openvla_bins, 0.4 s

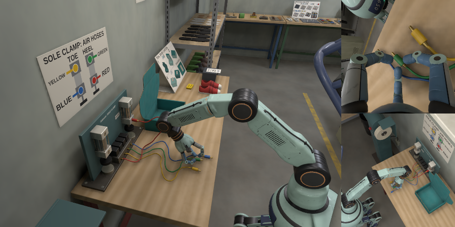R 129 219 1101, 60 72 34, -77 42 48, 23, tips 0 -20 132, 17 10 132, -17 10 132. Base. Camera 810, 1 -83 -55

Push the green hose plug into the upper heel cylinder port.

130 136 133 128 128 128 43 128 128 129 129 129 129 127 129 129 128 128 128
